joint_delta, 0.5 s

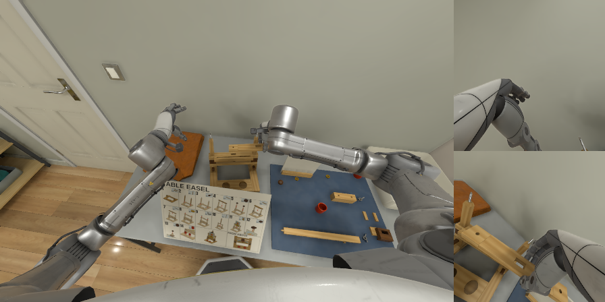R joints 37 51 -53 124 31 -90 73, 576 -215 275, -12 -2 -99, 99 -9 -12, 29, tips 15 28 134, 25 72 135, 6 72 134, -11 47 60. L joints 18 29 -37 118 -17 -48 69, 652 111 363, 59 -36 -72, -78 -6 -62, 104, tips 9 10 133, 25 -112 135, 6 -113 135, -11 -113 131. Torso joints 883. Base. Camera 131 -9 825, 62 -7 -79, -11 -99 0

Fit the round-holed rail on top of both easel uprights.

R646370489318579490461485t500523493i499489497m500489496r500500500 L498500500501499501500500m500500500 T501 B500500500
